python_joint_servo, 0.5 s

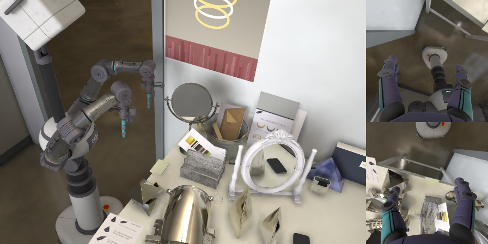R joints 151 12 58 56 145 112 128, 314 -103 233, 3 0 -100, -1 100 0, 83, tips 0 -48 96, 8 47 97, -8 47 97. L joints 157 2 10 62 -5 -93 98, 359 158 182, 4 0 -100, 0 -100 0, 83, tips 0 50 96, 8 -49 97, -8 -49 97. Torso joints 214. Camera 609 -1022 1048, -6 77 -64, 99 11 4
right.servo_j([2.638, 0.216, 1.019, 0.985, 2.534, 1.947, 2.231])
right.gripper.move(0.083)
right.move_thumb(0.000, -0.048, 0.096)
right.move_index(0.008, 0.047, 0.097)
right.move_middle(-0.008, 0.047, 0.097)
left.servo_j([2.748, 0.027, 0.170, 1.088, -0.093, -1.623, 1.708])
left.gripper.move(0.083)
left.move_thumb(0.000, 0.050, 0.096)
left.move_index(0.008, -0.049, 0.097)
left.move_middle(-0.008, -0.049, 0.097)
torso.move(0.214)

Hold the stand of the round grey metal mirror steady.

right.servo_j([2.599, 0.201, 1.013, 1.140, 2.406, 1.573, 2.260])
right.gripper.move(0.049)
right.move_thumb(0.000, -0.032, 0.096)
right.move_index(0.008, 0.027, 0.097)
right.move_middle(-0.008, 0.027, 0.097)
left.servo_j([2.828, -0.004, 0.180, 0.949, -0.094, -1.496, 1.701])
